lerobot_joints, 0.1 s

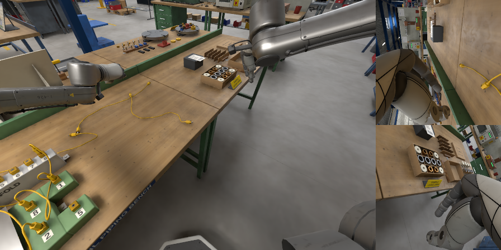R joints 119 76 -117 124 67 -72 78, 630 -329 253, -5 -31 -95, 99 -16 0, 16, tips 15 28 134, 17 73 135, 7 47 80, -11 43 71. L joints 82 60 -96 90 17 -26 30, 852 240 164, 71 34 -62, -48 87 -8, 15, tips 15 -28 134, 16 -73 135, 7 -47 80, -11 -43 71. Torso joints 685. Base. Head -9 46. Camera 136 -12 535, 68 -11 -72, -15 -99 0
{"right_j1.pos": 119.0, "right_j2.pos": 76.0, "right_j3.pos": -116.6, "right_j4.pos": 124.2, "right_j5.pos": 67.1, "right_j6.pos": -72.0, "right_j7.pos": 77.9, "right_grip.pos": 15, "right_thumb_x.pos": 14.8, "right_thumb_y.pos": 27.9, "right_thumb_z.pos": 134.4, "right_index_x.pos": 16.6, "right_index_y.pos": 73.2, "right_index_z.pos": 135.2, "right_middle_x.pos": 6.6, "right_middle_y.pos": 46.9, "right_middle_z.pos": 80.1, "right_ring_x.pos": -10.7, "right_ring_y.pos": 43.4, "right_ring_z.pos": 70.9, "left_j1.pos": 81.8, "left_j2.pos": 59.6, "left_j3.pos": -95.5, "left_j4.pos": 90.0, "left_j5.pos": 17.4, "left_j6.pos": -25.7, "left_j7.pos": 29.9, "left_grip.pos": 15, "left_thumb_x.pos": 14.9, "left_thumb_y.pos": -28.3, "left_thumb_z.pos": 133.9, "left_index_x.pos": 16.4, "left_index_y.pos": -72.8, "left_index_z.pos": 135.1, "left_middle_x.pos": 6.9, "left_middle_y.pos": -47.0, "left_middle_z.pos": 79.9, "left_ring_x.pos": -10.7, "left_ring_y.pos": -43.4, "left_ring_z.pos": 71.4, "t1.pos": 685.4, "forward.pos": 0.0, "left.pos": 0.0, "turn_left.pos": 0.0, "pan.pos": -8.7, "tilt.pos": 45.9}

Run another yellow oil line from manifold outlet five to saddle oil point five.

{"right_j1.pos": 118.8, "right_j2.pos": 76.0, "right_j3.pos": -116.4, "right_j4.pos": 124.2, "right_j5.pos": 67.0, "right_j6.pos": -71.7, "right_j7.pos": 77.5, "right_grip.pos": 15, "right_thumb_x.pos": 15.3, "right_thumb_y.pos": 27.8, "right_thumb_z.pos": 134.4, "right_index_x.pos": 16.5, "right_index_y.pos": 73.5, "right_index_z.pos": 135.2, "right_middle_x.pos": 6.4, "right_middle_y.pos": 46.9, "right_middle_z.pos": 79.6, "right_ring_x.pos": -10.7, "right_ring_y.pos": 43.8, "right_ring_z.pos": 70.7, "left_j1.pos": 80.1, "left_j2.pos": 56.0, "left_j3.pos": -95.3, "left_j4.pos": 81.2, "left_j5.pos": 14.5, "left_j6.pos": -14.5, "left_j7.pos": 24.5, "left_grip.pos": 15, "left_thumb_x.pos": 15.2, "left_thumb_y.pos": -28.2, "left_thumb_z.pos": 133.9, "left_index_x.pos": 16.2, "left_index_y.pos": -73.0, "left_index_z.pos": 135.1, "left_middle_x.pos": 6.9, "left_middle_y.pos": -46.9, "left_middle_z.pos": 79.5, "left_ring_x.pos": -10.7, "left_ring_y.pos": -43.4, "left_ring_z.pos": 70.7, "t1.pos": 686.2, "forward.pos": 0.0, "left.pos": 0.0, "turn_left.pos": 0.0, "pan.pos": -8.7, "tilt.pos": 45.9}
